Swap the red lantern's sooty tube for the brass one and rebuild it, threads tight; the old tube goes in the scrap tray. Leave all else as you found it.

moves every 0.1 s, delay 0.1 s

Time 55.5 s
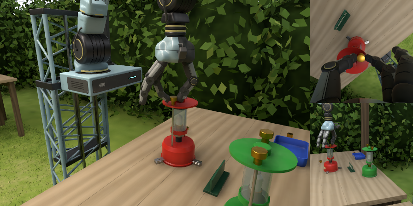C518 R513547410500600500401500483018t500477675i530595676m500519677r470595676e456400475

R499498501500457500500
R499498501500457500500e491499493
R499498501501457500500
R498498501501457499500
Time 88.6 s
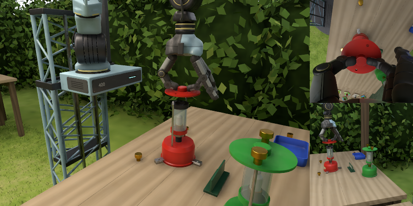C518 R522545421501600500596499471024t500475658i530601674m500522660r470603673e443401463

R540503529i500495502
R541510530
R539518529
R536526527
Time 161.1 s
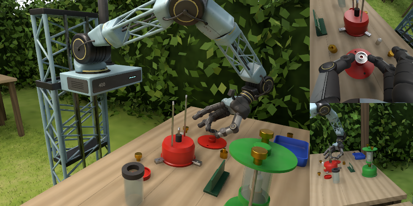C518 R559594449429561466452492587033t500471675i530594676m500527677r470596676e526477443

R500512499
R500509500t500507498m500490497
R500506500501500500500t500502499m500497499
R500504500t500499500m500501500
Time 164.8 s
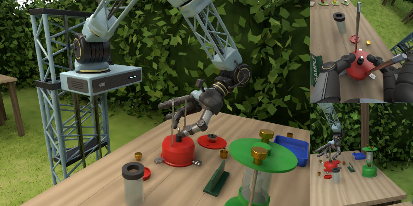C518 R521579420428561467452491587032t500471676i530625657m500526678r470621660e495451426

hold
hold
hold
R499506501
R499512501
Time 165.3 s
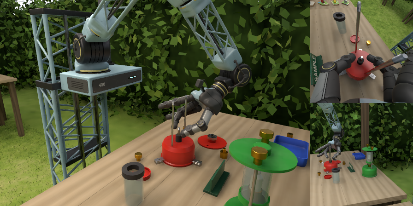C518 R521578420428561467452491587032t500471676i530625657m500526678r470621660e495451426

R500513501
R500512500t500502500m500498500r500504496
R500509500t500506500m500495500
R500506500m500495500
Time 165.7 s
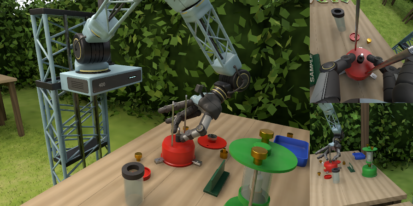C518 R521584421428561467452491587031t500471676i530625657m500526678r470621660e497454425

Rt500506500m500495500r500504496
Rt500506500m500495500
Rt500506500m500495500
Rt500500499m500495500
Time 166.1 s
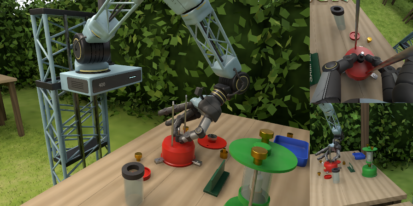C518 R521585421428561467452491587019t500478676i530625657m500520678r470620661e498455425

R500498500t500503498i500499501m500496498r500504496
R500489500t500507497i500496503m500490496r500502499
R500477500t500511496i500493506m500486494r500497502e490485503
R499463500i500493506r500494505e484476506
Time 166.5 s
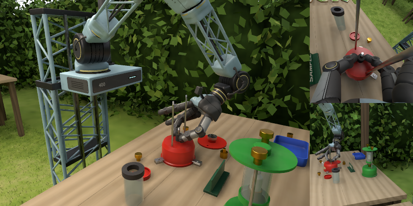C518 R521583421428561467452491587016t500478676i530623658m500518678r470620662e497454425

R500453500i500492506r500492506e481469511
R500447500i500492506r500492506e479466515
R500446500i500492506r500492505e479467517
R500451500i500492505r500493504e481472516
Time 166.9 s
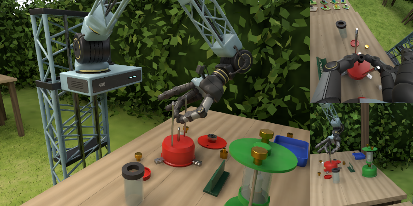C518 R521564421429562466452491587015t500479676i530614666m500518678r470612667e489441430

R503459500i500492505r500494504e487479513
R513470500r500493504e498491509
R526481501i500494503
R541494501r500498501
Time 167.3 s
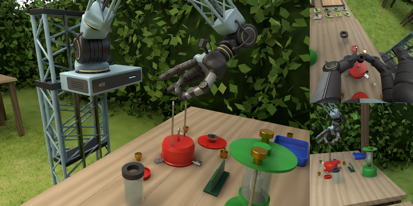C518 R523546421429562467452491587015t500479676i530605672m500518678r470604673e483431436

R550503500500499501500i500496502r500498501
R553510501500494500500i500496502r500498501
R553513502500487499500
R551516503501480499500e531517514
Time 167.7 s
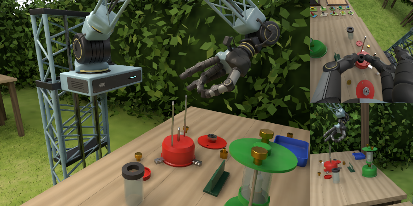C518 R544546421429562465449490586015t500479676i530599674m500518678r470600674e496440437

R550518503501474498500i500497501r500498500e527509521
R549519503502470498500e520506519
R547519503502468498500i500498501r500498501e514506512
R546521502503467498500r500497501
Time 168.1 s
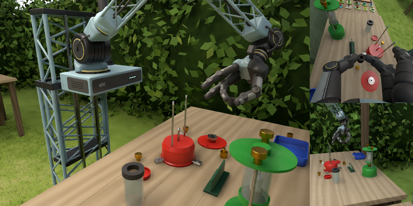C518 R566553422446564445423489563015t500479676i530595676m500518678r470597675e508446444

R545522501503466498500
R544522502503464499500
R544522502504463499500e498502494
R542522501504462500500e494503488
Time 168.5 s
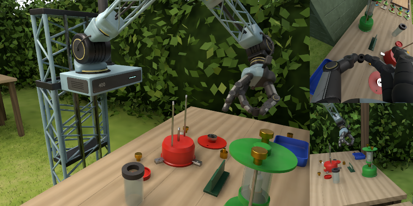C518 R587562422479567428402488518015t500479676i530595677m500518678r470594676e511449446

R541523500504461500500e491502486
R540524501504460501500e489503483
R539524500504460501500e487505479
R537524499503459502500e485508475
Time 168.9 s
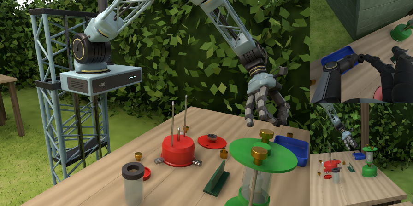C518 R606572423517570431409486462015t500479676i530595677m500518678r470594676e509451441

R534523499503459502500e485510473
R525519499502466501500e489504483
R516514499502475501500e499490508
R511511501501479501500e508482527
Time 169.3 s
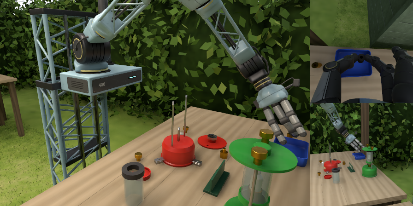C518 R622581422547574452443484419015t500479676i530595677m500518678r470594676e505454432

R509509500501481501500e509485526
R505510498501484501500e505494512
R502510498501489501500e502500503
R500508500e503502502
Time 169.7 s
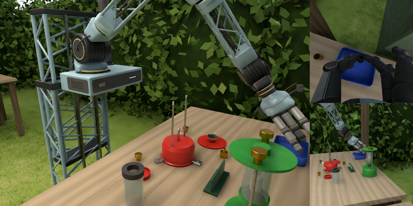C518 R626586422557575468468484407015t500479676i530595677m500518678r470594676e508449441

R500505501500498500500e503501502
Re502500501
hold
hold
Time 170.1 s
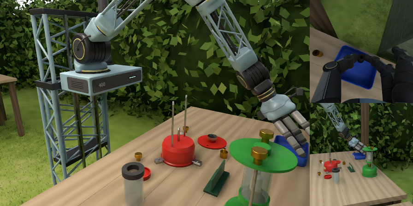C518 R626589422559576471473484405015t500479676i530595677m500518678r470594676e509450442

hold
hold
R500506501e505503504
R501512502e510506508
R501518502e512510506
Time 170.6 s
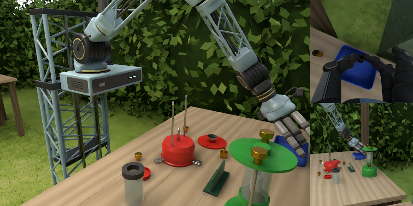C518 R626590423559576471473484405015t500479676i530595677m500518678r470594676e510450443

R500520500e511512503
R499517500e509511502
R500512500t500507498m500489496e507507502
R499507500t500502500m500496499e505504503
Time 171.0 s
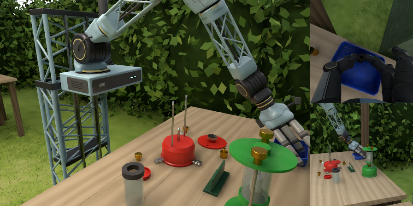C518 R627598423559576471473484405015t500479676i530595677m500518678r470594676e515454445

R500505500t500499500m500501500e504502504
Re503501503
Rt500499500
Rt500498500m500500499
